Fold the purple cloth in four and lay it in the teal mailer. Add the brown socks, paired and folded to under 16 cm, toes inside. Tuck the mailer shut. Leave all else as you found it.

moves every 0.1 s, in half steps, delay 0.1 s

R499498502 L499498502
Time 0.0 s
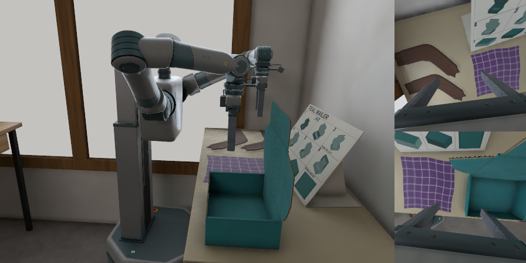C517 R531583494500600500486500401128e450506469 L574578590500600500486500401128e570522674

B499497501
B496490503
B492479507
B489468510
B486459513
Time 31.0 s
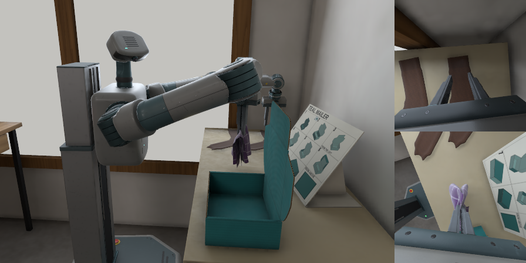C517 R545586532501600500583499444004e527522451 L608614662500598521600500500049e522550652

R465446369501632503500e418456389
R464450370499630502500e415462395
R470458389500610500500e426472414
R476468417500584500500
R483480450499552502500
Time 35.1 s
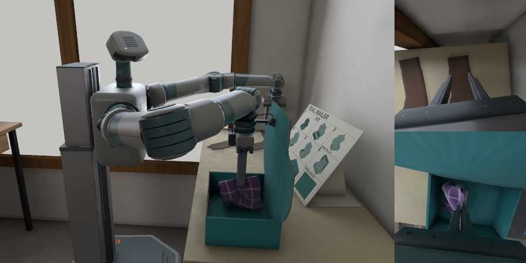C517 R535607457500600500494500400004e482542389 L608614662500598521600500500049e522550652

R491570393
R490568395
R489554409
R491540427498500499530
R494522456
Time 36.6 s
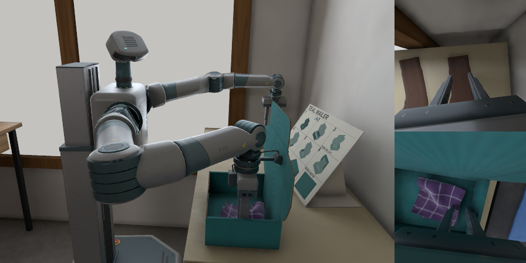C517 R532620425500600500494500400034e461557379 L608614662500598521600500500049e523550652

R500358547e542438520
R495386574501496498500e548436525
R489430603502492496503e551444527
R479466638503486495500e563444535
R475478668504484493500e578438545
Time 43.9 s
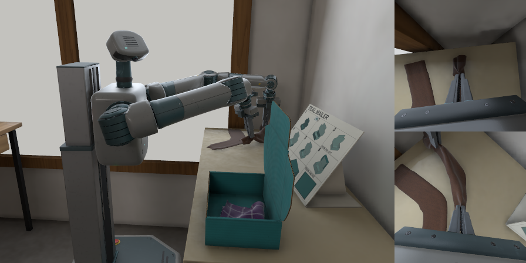C517 R571615614526595516553499415003e531541521 L601615665501598520600500497005e516549663

hold
hold
hold
hold
hold
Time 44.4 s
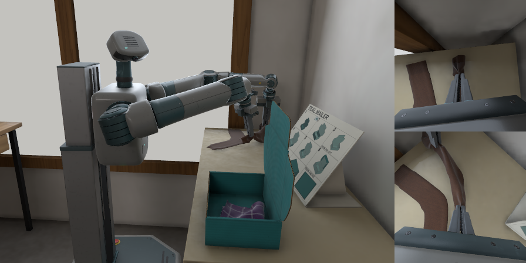C517 R571614614526595516553500415003e531540521 L601615665500598520600500497005e516549663

hold
hold
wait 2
B497500500
B485500500
B469501499
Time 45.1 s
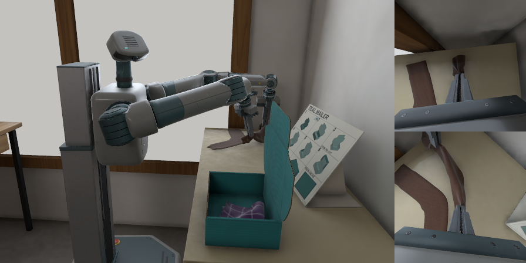C517 R571615614526595516553500415003e530540521 L600615665500598520600501497005e515549663

B456502499
R488488498 B450502500
B452501500
B462501500
B479501500
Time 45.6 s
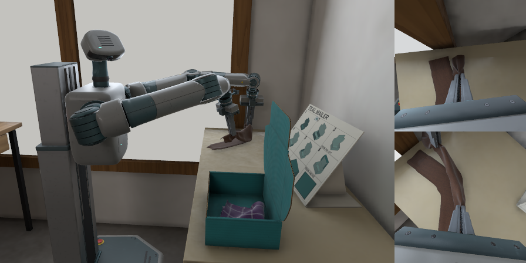C517 R546613613527595516553499415003e508539521 L576614665501598520600500497005e493548663

hold
hold
hold
hold
hold
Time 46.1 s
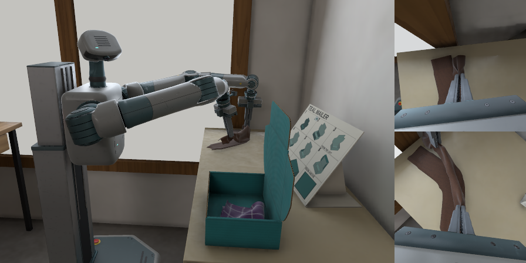C517 R545615613526595516553500415003e503540521 L574615665500598521600501497005e489549662

hold
hold
hold
hold
hold
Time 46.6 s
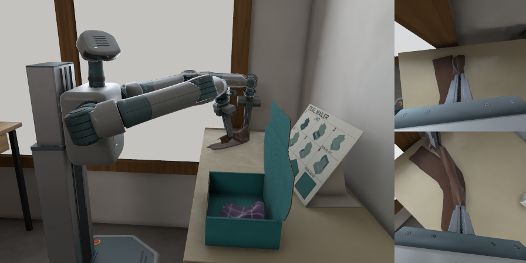C517 R544614613526595516553500415003e503540521 L574615665500598520600500497005e488549662

R481498497500498500500 L478496500
R466500496500496500500 L460498504500498500500
R448510495500492500500 L436504505500496500500
R439522495500490500500 L424512507500494500500
R446542494502488501500 L429534506500492500500
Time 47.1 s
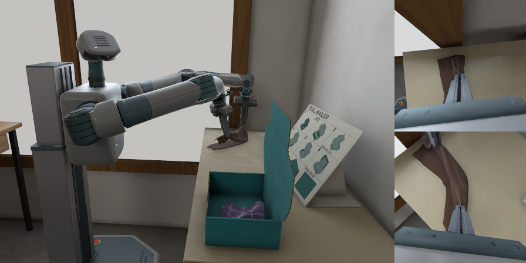C517 R539615613526595517555499417003e504539519 L567615666501598521600500498005e484548668

R464556495502488501500e510526489 L446554503500492500500
R480556496502490501500 L469560499499494502500
R491546495500492500500 L485552499499496502500
R495530497 L494534499
R497516496500498500514 L496520498500498500512
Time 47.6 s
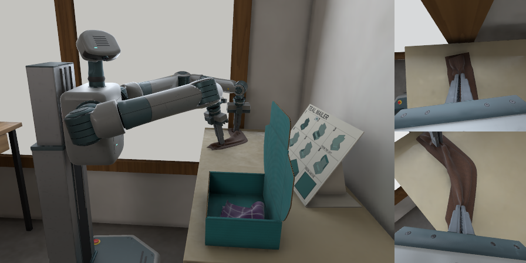C517 R533625613525595519561500421003e505542517 L559625666499598521600500502005e478552676

hold
R499502497 L499502497
hold
R499502497500500500518 L501500498500500500518
R499502497
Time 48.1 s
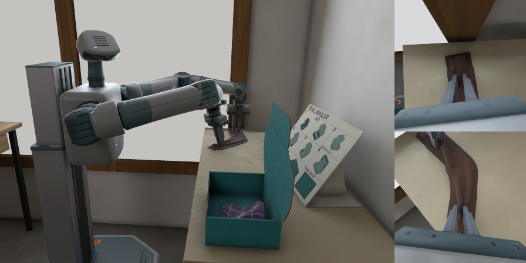C517 R533626613525595519561500421031e506544517 L559627666499598521600500503031e478553676

R502502496500500500517 L501500498500500500517
hold
R503502495 L502500496
R502504492 L502502492
R501504485 L500502487
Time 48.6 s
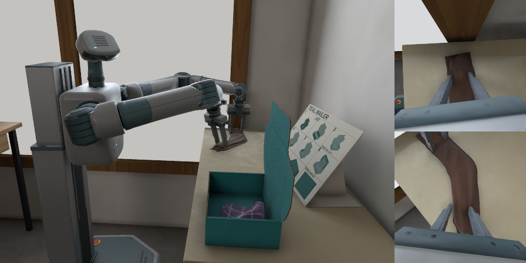C517 R534627612525595519561500421051e506544517 L559627666499598521600500503051e478553676

R500504478 L500502478
R501504469 L500502470
R500504466 L499502468
R502504467500500500505 L501502469500500500505
R499500477 L500498478
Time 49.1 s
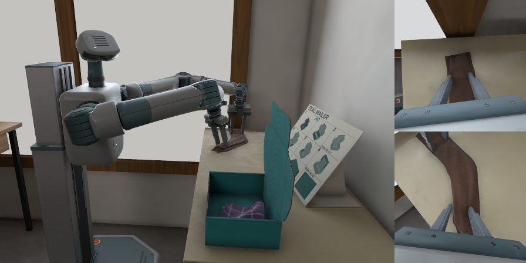C517 R534627608525595519561500421051e507543513 L560627662499598521600500503051e479553675

R500494487 L498492486
R499474493 L498472495
R497452492499500502497 L496452498500498500500
R490438468495492502500e497462471 L497450501497484496500
R478436434492480503494e501454446 L497460505495468493500
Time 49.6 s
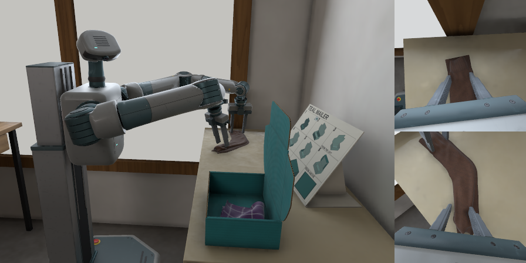C517 R534623606525595519562500421053e507541510 L560623660499598520600500504056e480552674

R470432394485468503500 L497474510492446489500
R462424365482458504495 L500478513489430487500
R457416349481452506500 L499478515489420487500
R452412342480448508495e492452365 L498478517486414488503e493494505
R451412339479448509500e484454367 L497480519488414489500
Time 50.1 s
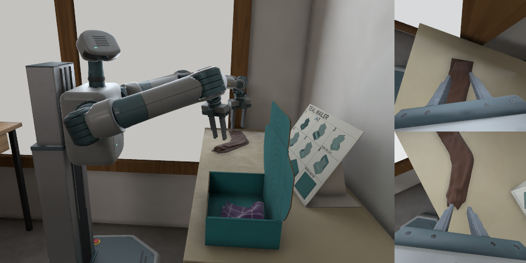C517 R528608583519597515579494439037e508530492 L560618663499599514589494545058e478550675

R452412337479448509494e477458368 L498482521487414491500
R452414337481448510500e473466371 L497484523486414493500
R454414338483446511495e468474372 L499486524487414495500
R452414337483446511500e462480374 L499490524487412495500
R452412337485446512500e458484378 L499496524488414498500
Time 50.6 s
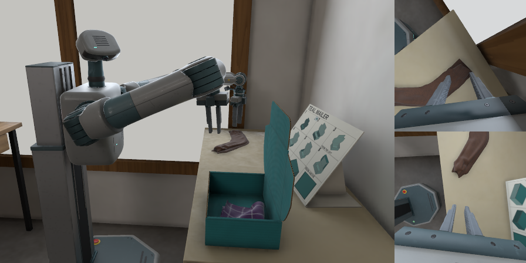C517 R519590551509599507596493473026e503521464 L560615667500600504546497589059e476549677

R452412337485450512500e451486382 L498500526489420499500
R454414343487458511500e449488387 L496504525488430501500
R461428364491470509500e451492404 L496506520493452501500
R469444396 L497504514
R480466435 L499502506
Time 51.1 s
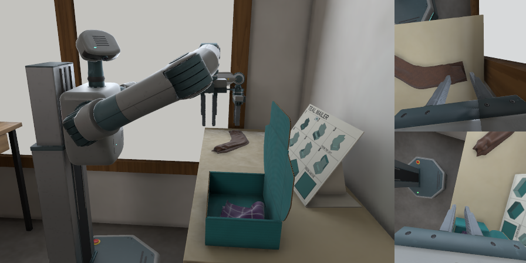C517 R511574520501600501600499503026e493518439 L560615672500600496499504600059e474550679

R488482467
hold
hold
hold
hold
hold
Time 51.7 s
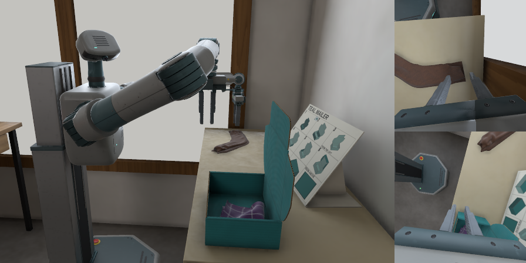C517 R509571514500600500600500505026e489518433 L560616673500600496497504600059e474551679

hold
R498500499
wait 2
R499500497 L497524489500498500500
L497550480
L497566480500498500500
L496562486
L497546494
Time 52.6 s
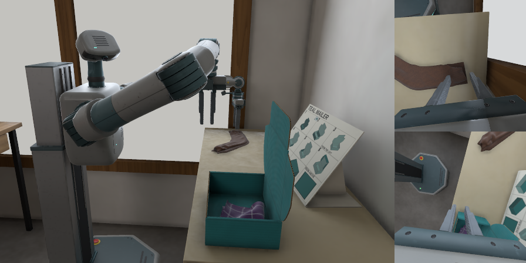C517 R509571514500600500600500505026e489518433 L560622671500600496496504600059e475554679

L497528496
L499514497
L497506496500500500490
L497506492
L498506487502500501479
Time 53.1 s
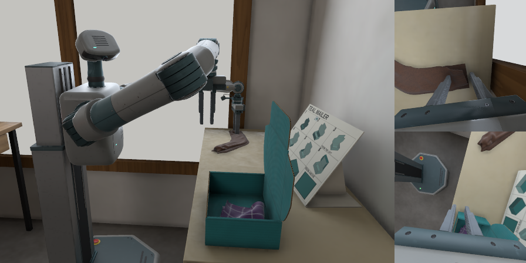C517 R509571514500600500600500505026e489518433 L560628671500600495496505600059e474556680

L498506483
L500506479503500499469
L498506483
L498508483502500501490
L499508481
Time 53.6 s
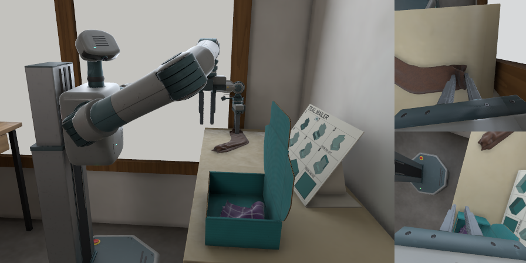C517 R509571514500600500600500505026e489518433 L560628668501600495496505600028e475556680

L499508481502500501491
L498508478
L497508480500500500495
L498508486500500500495
L498504490
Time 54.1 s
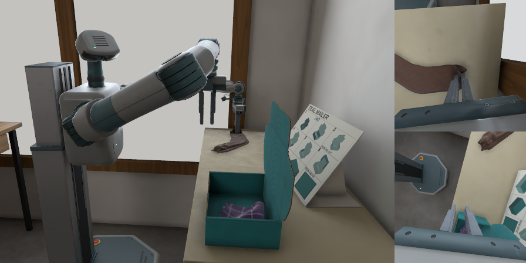C517 R509571514500600500600500505026e489518433 L560628664500600496496504600008e475556679

L497488492
L498464487
L498430474
L498406461
L498422465
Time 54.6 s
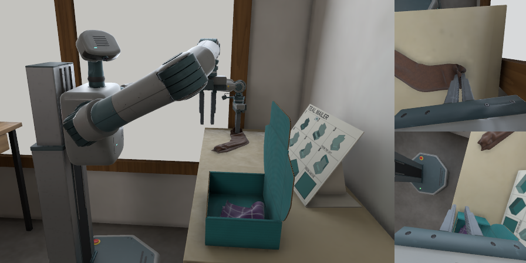C517 R510571514500600500600500505026e489518433 L560625662500600496496504600008e476554678

L498452478
hold
L499494497
hold
hold
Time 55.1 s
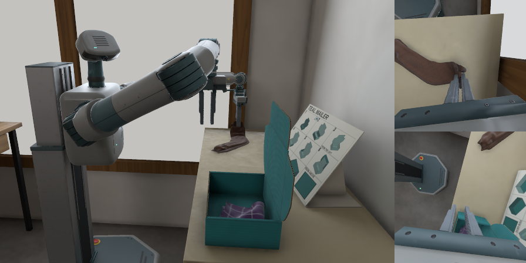C517 R509571514500600500600500505026e489518433 L560614658500600496496504600008e476550677

L492482477500508500500
L483464455499516502500
L474442425496526503500
L468428406496532503500
L463422395496536503500e512460477
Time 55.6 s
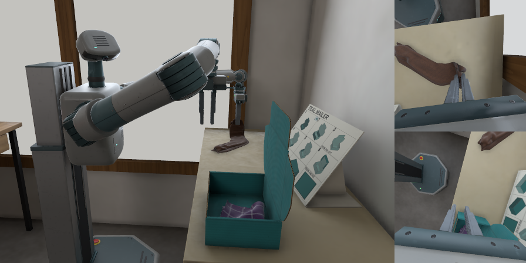C517 R509571514500600500600500505026e489518433 L558608650499600495505505600008e476548677

L458426387495538504500e515458472
L452444380495540504500
L445466376495540504500
L442498379494540503500
L438526382494540503500
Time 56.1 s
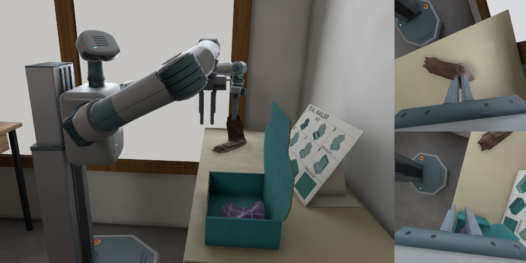C517 R509571514500600500600500505026e489518433 L549597627495600493531508595008e478540673

L437550388493540505500
L437566392493538505500
L434574398491538504500
L432580401492538503500
L429582406490540502500
